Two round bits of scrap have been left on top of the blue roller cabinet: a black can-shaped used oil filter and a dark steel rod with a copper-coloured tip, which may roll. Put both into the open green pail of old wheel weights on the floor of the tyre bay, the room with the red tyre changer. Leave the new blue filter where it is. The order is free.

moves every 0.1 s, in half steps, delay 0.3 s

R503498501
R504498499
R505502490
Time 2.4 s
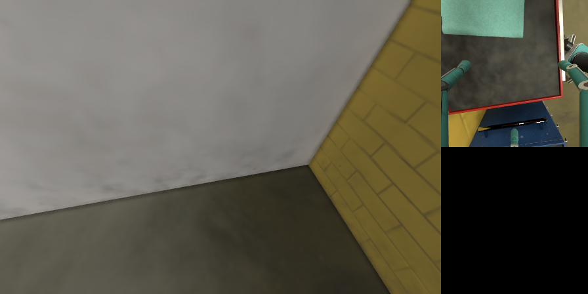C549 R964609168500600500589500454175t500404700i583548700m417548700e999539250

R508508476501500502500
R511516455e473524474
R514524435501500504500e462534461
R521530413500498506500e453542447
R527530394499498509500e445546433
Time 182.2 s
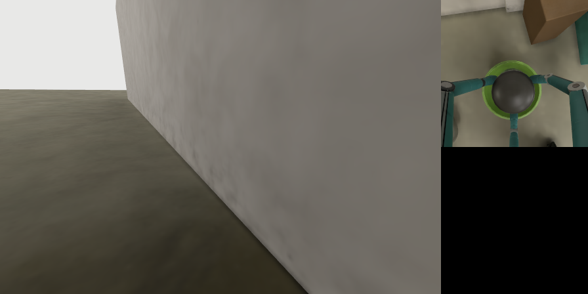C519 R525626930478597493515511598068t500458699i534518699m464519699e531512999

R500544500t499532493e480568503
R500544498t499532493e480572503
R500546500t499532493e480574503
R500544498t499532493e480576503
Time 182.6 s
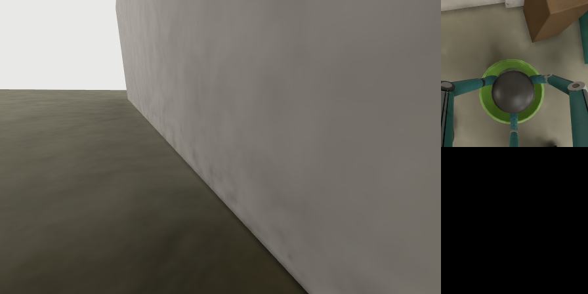C519 R525633930478597493515511598068t500458699i534518699m464519699e528520999

R500540498t499532493e480574505
R498532498498500502500t499532493e480572507
R500522496t499532493e484562507
R498508496498500502500t499532493e492546507
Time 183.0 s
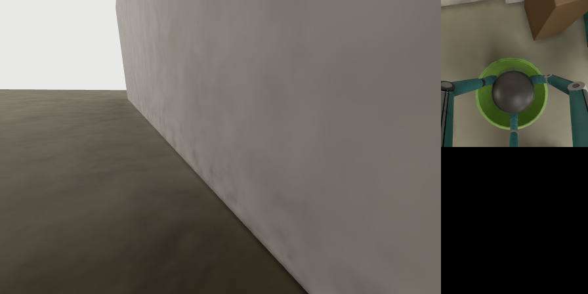C519 R524642930478597493515511598068t500458699i534518699m464519699e524535999

Rt499532493
R500494498t499532493
Rt499532493
Rt499532493
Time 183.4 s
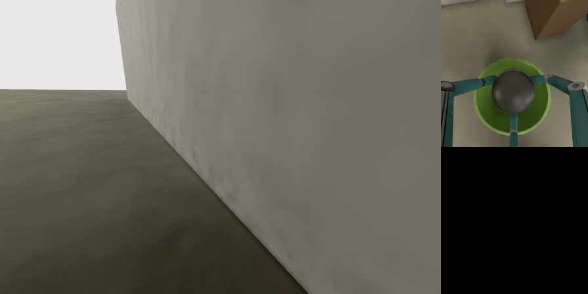C519 R524646929478597492515512598068t500458699i534518699m464519699e522543999

Rt499532493
Rt499532493
Rt499532493
R506524498t499532493
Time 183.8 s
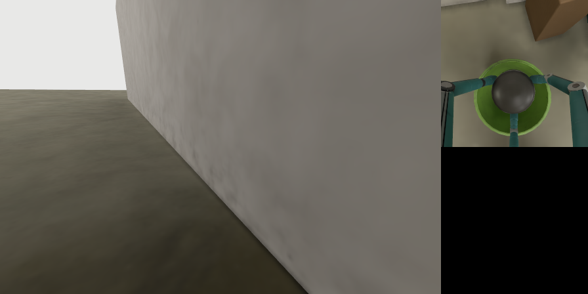C519 R524645929478597492515512598068t500458699i534518699m464519699e522543999

R508558493t499532493
R510590493500498502500t499532493
R506602494t499532493
R506606498t499532492
R502604498t499532492
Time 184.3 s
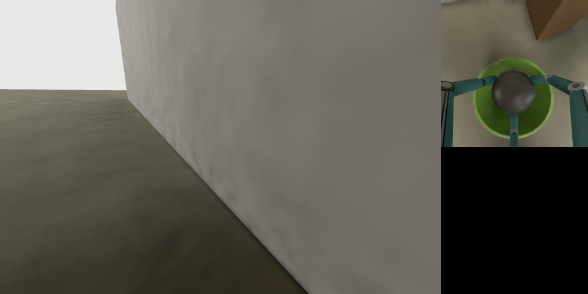C519 R524653928478597492515512598068t500458699i534518699m464519699e524547999

R502604500498500500500t499532493
R502604502t499532493
R502604502t499532493
R502604502t499532493
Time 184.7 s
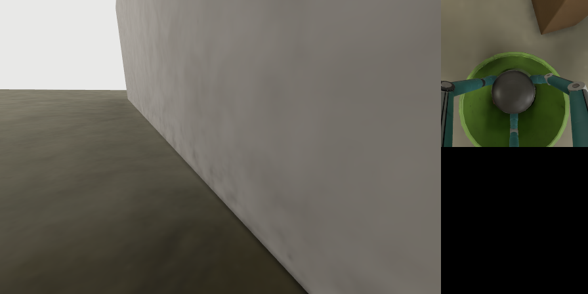C519 R525669928477597492514512598068t500458699i534518699m464519699e529554999

R502596500t499532493
R502584500t499532493
R500568500t499532493
R500554502t499532493
